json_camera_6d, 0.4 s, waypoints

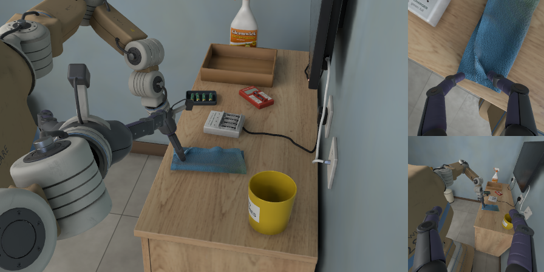R -131 -25 625, -6 -29 96, 100 -1 6, 126, tips 0 -74 146, 0 74 147. L -70 38 1312, 29 70 65, 36 55 -75, 42, tips 0 30 146, 0 -29 147. Camera 1633, 1 -81 -59
{"right": {"position": [-0.131, -0.025, 0.625], "rotation": [0.008, -0.958, -0.287, 0.998, -0.009, 0.056], "gripper": 0.126, "thumb": [0.000, -0.074, 0.146], "index": [0.000, 0.074, 0.147]}, "left": {"position": [-0.070, 0.038, 1.312], "rotation": [0.888, -0.452, 0.091, 0.359, 0.553, -0.752], "gripper": 0.042, "thumb": [0.000, 0.030, 0.146], "index": [0.000, -0.029, 0.147]}}

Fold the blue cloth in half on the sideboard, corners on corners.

{"right": {"position": [-0.130, -0.025, 0.625], "rotation": [0.007, -0.958, -0.287, 0.998, -0.010, 0.056], "gripper": 0.126, "thumb": [0.000, -0.074, 0.146], "index": [0.000, 0.074, 0.147]}, "left": {"position": [-0.068, 0.016, 1.296], "rotation": [0.853, -0.521, 0.022, 0.358, 0.555, -0.751], "gripper": 0.040, "thumb": [0.000, 0.029, 0.146], "index": [0.000, -0.028, 0.147]}}
